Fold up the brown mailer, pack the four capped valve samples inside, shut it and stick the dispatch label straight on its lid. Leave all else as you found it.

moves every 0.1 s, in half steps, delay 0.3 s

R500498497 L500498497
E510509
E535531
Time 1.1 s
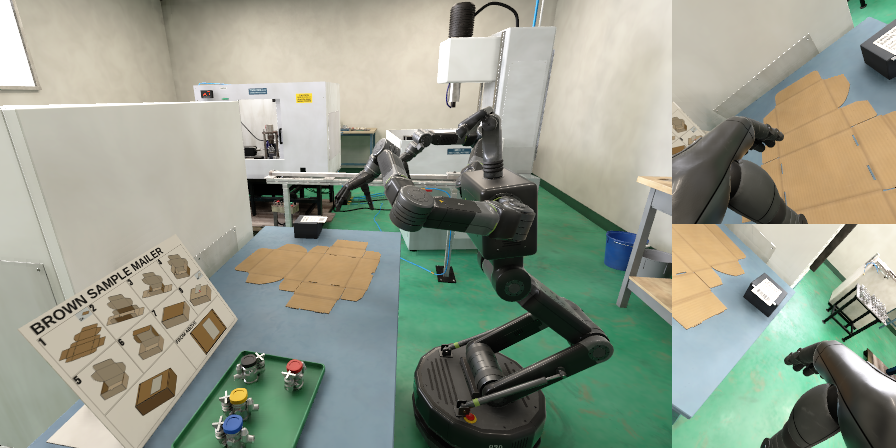C520 R564595652500600500400500509096t515488623i521606624m504606625r487607622l472604602e665550667 L510593549500600500600500491096t515512623i521394624m504394625r487393622l472396602e543571472

E567558
E592580
E599585
E583572
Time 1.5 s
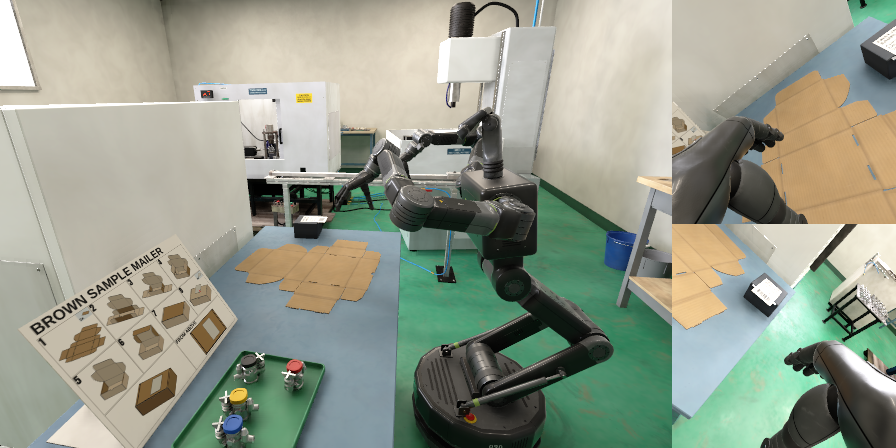C520 R564595652500600500400500509096t515488623i521606624m504606625r487607622l472604602e665550667 L510593549500600500600500491096t515512623i521394624m504394625r487393622l472396602e543571472

E553546
hold
hold
hold
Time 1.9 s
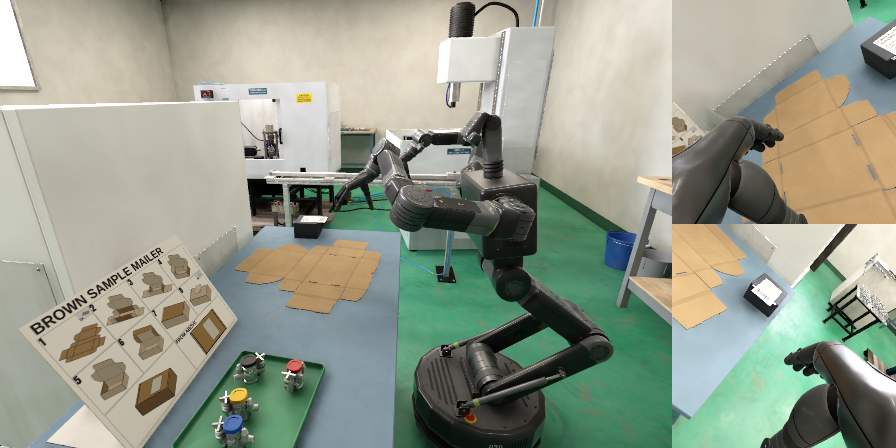C520 R564595652500600500400500509096t515488623i521606624m504606625r487607622l472604602e665550667 L510593549500600500600500491096t515512623i521394624m504394625r487393622l472396602e543571472

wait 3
R502496498 L502496498
R504488498e503502506 L504490498e504488500
R504476498e501498512 L504476498e510470497
R504466498500500502500e499488516 L504464498500500502500e516456497
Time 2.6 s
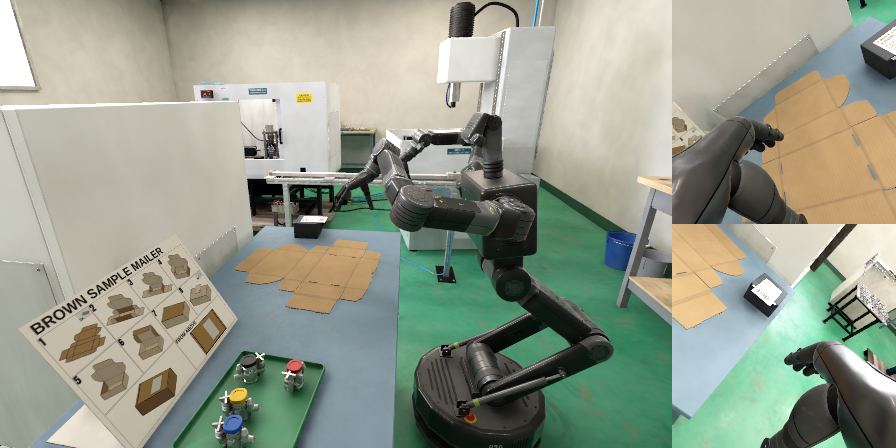C520 R564595652500600500400500509096t515488623i521606624m504606625r487607622l472604602e665550667 L510593549500600500600500491096t515512623i521394624m504394625r487393622l472396602e543571472

R504458498e498478518 L504456498e518448498
R504448498e495470516 L504448498e518442500
R502444498e493468515 L502444498e518442500
R500450498e495468512 L500450498e516448501
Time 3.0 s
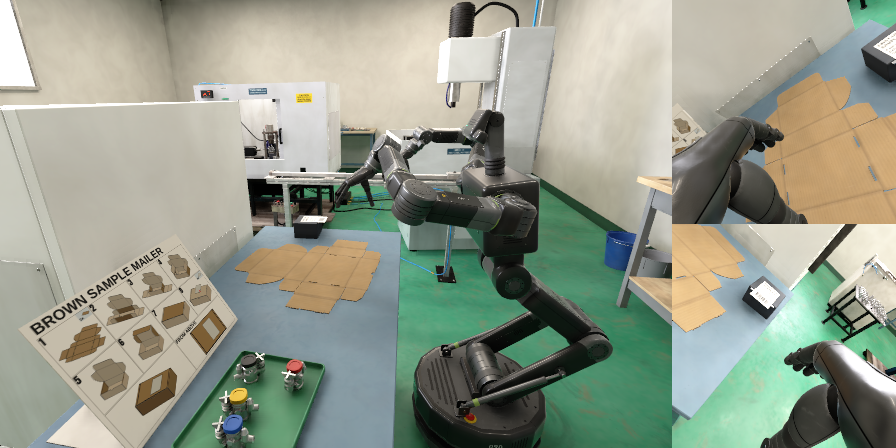C520 R564590652499600500400499509096t515488623i521606624m504606625r487607622l472604602e665548670 L510587549499600500600501491096t515512623i521394624m504394625r487393622l472396602e546562471

R500456498e495470512 L500456498e514452501
R500456498e497468510 L500460498e512452501
R500460498e497468508 L500462498e512456501
R500462498e497470508 L500462498e510458501
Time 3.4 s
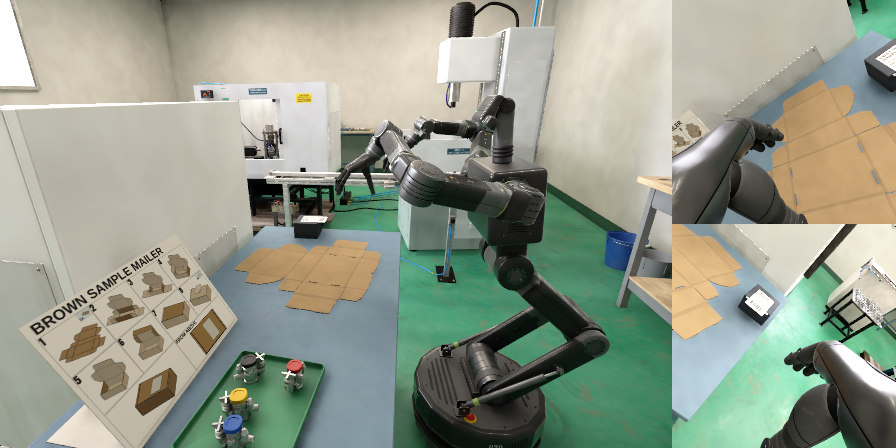C520 R565579652499600500400499509096t515488623i521606624m504606625r487607622l472604602e664541673 L511576549499600500600501491096t515512623i521394624m504394625r487393622l472396602e550550472

R500460498e495470508 L500460498e510456501
R500458498e497468508 L500460498e510456501
R500458496e495466508 L500460498e508456501
R500454496e495464508 L500456498e508452501
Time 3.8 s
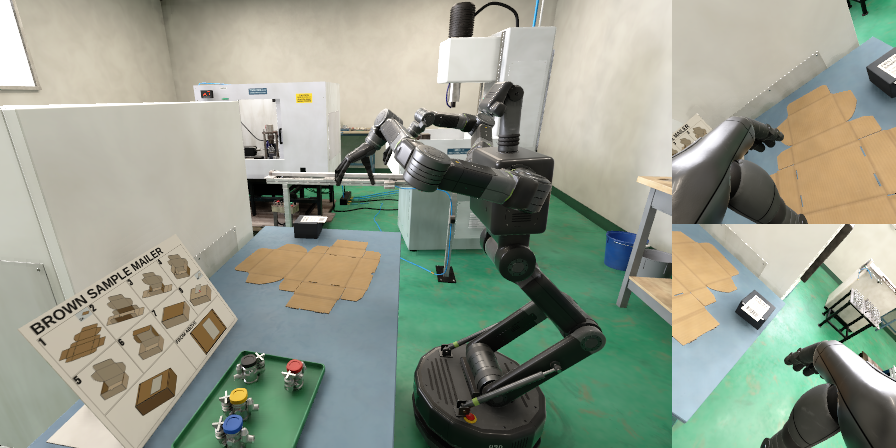C520 R565571652499600500400499509096t515488623i521606624m504606625r487607622l472604602e663534675 L510568549499600500600501491096t515512623i521394624m504394625r487393622l472396602e552541472

R498452498e495464506 L500454496e508450501
R498458498e495466506 L500458496e508454501
R500458498e495468506 L500460498e506454501
R500456498e495468506 L500456498e506452501
